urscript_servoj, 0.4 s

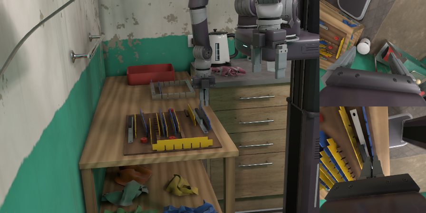R joints -33 49 31 107 -1 -7 -56, 301 -32 84, 0 0 -100, -100 0 0, 9. L joints 63 7 20 126 0 28 -42, 186 434 317, -1 0 -100, -35 94 0, 94. Torso joints 908. Base. Camera 560 1507 571, -4 -95 -30, -100 6 -6
servoj([-0.5709, 0.8521, 0.5378, 1.8665, -0.0201, -0.1191, -0.9823]) # right
rq_move(232) # right
servoj([1.0943, 0.1162, 0.3474, 2.2013, -0.0060, 0.4812, -0.7306]) # left
rq_move(0) # left
set_torso([0.908])
set_base([0.000, 0.000, 0.0000])

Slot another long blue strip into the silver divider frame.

servoj([-0.5695, 0.8623, 0.5407, 1.8591, -0.0201, -0.1248, -0.9836]) # right
rq_move(230) # right
set_base([0.000, 0.000, 0.0001])
